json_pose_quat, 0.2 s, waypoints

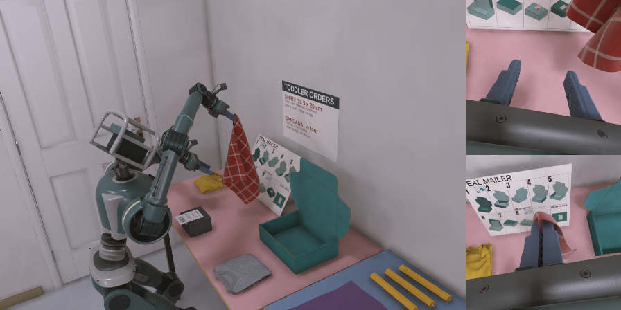R 533 8 502, 71 -3 -70, 6 -99 10, 2. L 435 131 227, 75 -17 -64, -23 -97 0, 55. Base. Camera -146 -1478 1055, 37 83 -41, 90 -44 -8
{"right": {"position": [0.533, 0.008, 0.502], "rotation": [0.034, 0.921, 0.048, 0.386], "gripper": 0.002}, "left": {"position": [0.435, 0.131, 0.227], "rotation": [0.048, 0.899, -0.104, 0.424], "gripper": 0.055}, "base": [0.000, 0.000, 0.000]}

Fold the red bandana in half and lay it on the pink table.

{"right": {"position": [0.528, -0.006, 0.500], "rotation": [0.101, 0.918, 0.197, 0.329], "gripper": 0.000}, "left": {"position": [0.432, 0.133, 0.224], "rotation": [0.074, 0.890, -0.155, 0.422]}}
